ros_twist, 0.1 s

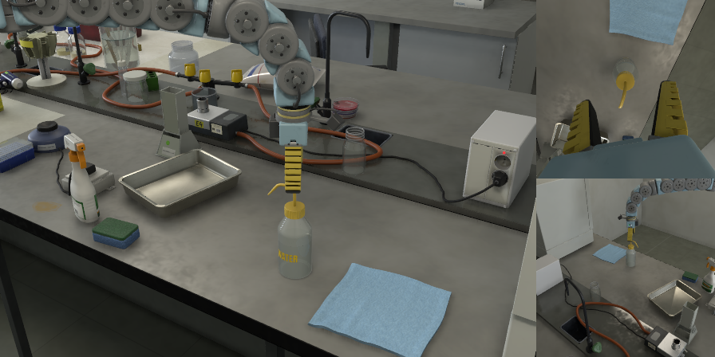R 692 -294 1130, 0 0 -100, -77 -64 0, 92. Base. Camera -117 -1034 1727, 62 62 -48, 70 -71 -3

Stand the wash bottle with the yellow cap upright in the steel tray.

twist: {linear: {x: 0.003, y: 0.003, z: -0.160}, angular: {x: 0.00, y: 0.00, z: 0.00}}
gripper: {position: 0.082}
cmd_vel: {linear: {x: 0.000, y: 0.000}, angular: {z: 0.00}}
